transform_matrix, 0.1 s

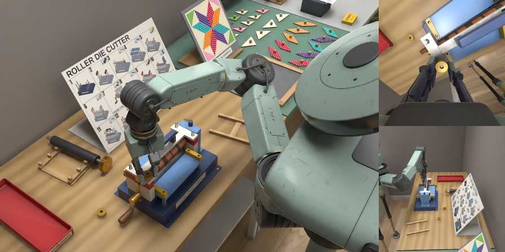R 561 82 180, 0 0 -100, -52 -86 0, 25. Base. Camera 58 607 1022, 42 -60 -68, -81 -58 1
matrix: 0.856 -0.517 0.001 0.561 -0.517 -0.856 0.003 0.082 -0.001 -0.003 -1.000 0.180; gripper: 0.025
base: 0.000 0.000 0.000

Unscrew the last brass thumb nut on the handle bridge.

matrix: 1.000 -0.029 -0.001 0.563 -0.029 -1.000 0.003 0.082 -0.001 -0.003 -1.000 0.180; gripper: 0.022
